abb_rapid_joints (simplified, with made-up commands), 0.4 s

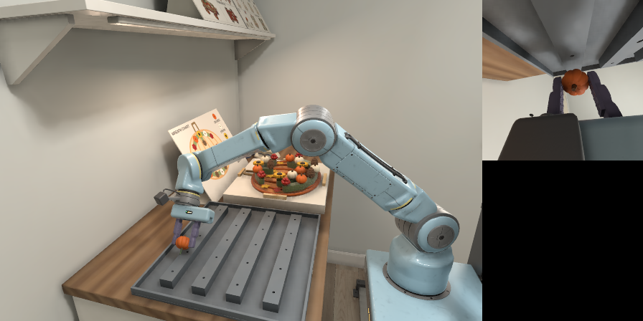R joints -21 44 -18 75 34 81 51, 659 242 925, 0 64 -77, -100 1 1, 35. Torso joints 408. Base. Camera 291 802 1363, 30 -89 -34, -95 -31 -4
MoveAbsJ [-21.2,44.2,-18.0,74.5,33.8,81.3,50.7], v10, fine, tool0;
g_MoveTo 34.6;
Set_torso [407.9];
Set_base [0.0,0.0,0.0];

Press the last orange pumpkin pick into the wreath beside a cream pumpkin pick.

MoveAbsJ [-21.4,35.3,-23.0,77.9,21.6,85.8,53.8], v300, fine, tool0;
g_MoveTo 0.0;
Set_base [0.0,-0.2,0.0];
